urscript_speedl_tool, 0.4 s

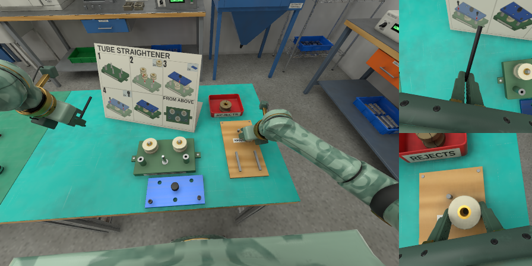R 198 529 374, -9 88 47, 98 -1 21, 52. L -372 377 316, -3 93 37, 96 14 -26, 5. Base. Head -4 54. Camera 555, 0 81 59, 100 0 0

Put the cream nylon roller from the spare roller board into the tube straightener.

speedl(in_tool([0.012, 0.000, -0.020, 0.00, 0.00, 0.00]), a=5) # right
rq_move(158) # right
speedl(in_tool([0.000, 0.000, 0.000, 0.00, 0.00, 0.00]), a=5) # left
rq_move(254) # left
set_base([0.000, 0.000, 0.000])
set_head([0.00, 0.00])
